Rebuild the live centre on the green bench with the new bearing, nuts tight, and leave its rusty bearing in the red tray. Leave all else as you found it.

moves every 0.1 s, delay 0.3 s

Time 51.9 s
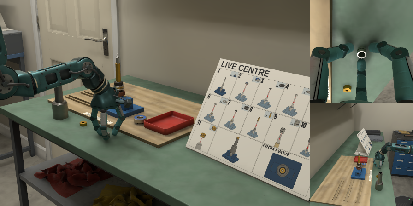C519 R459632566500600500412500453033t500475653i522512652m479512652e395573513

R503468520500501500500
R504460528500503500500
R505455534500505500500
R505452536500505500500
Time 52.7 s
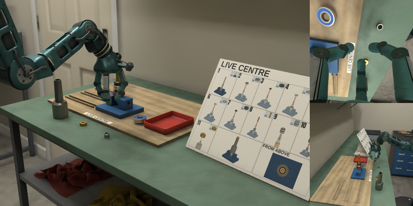C519 R461603585501600500409501459033t500475653i522512652m479512652e406569530

R503452538500499500500
R503458542500497501500
R504467547500497501500
R504479549500497501500
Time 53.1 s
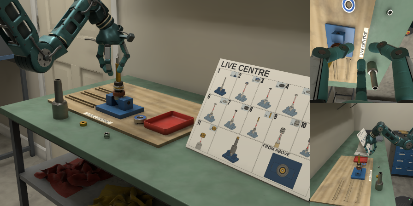C519 R462583600501600500409501460033t500475653i522512652m479512652e414560547

R504491546500497500500
R503500533500497500500
R502505520
R501505508
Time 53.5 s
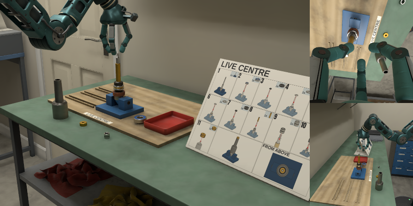C519 R464573620500600499410500456033t500475653i522512652m479512652e419547562

hold
hold
hold
hold
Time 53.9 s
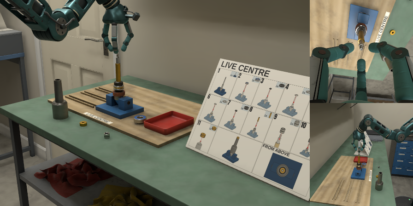C519 R464574625500600499411500454033t500475653i522512652m479512652e420545565

R500506500t500501500i499500500
R500512500
R500521500
R500526500
